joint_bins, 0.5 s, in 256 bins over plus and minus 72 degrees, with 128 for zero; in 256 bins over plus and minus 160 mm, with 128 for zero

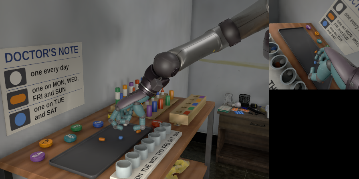R joints 61 110 67 108 30 -53 -120, 524 24 42, -1 0 -100, 99 16 -1, 18, tips 17 24 107, 17 70 107, 7 44 74, -10 41 64, -21 39 58. Torso joints 804. Base. Camera 320 747 362, 24 -94 -24, -97 -25 0

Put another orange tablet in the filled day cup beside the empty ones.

109 124 124 102 134 142 136 47 128 128 128 128 128 128 128 128 128 128 128 130 128 128 129 127 128 128 128
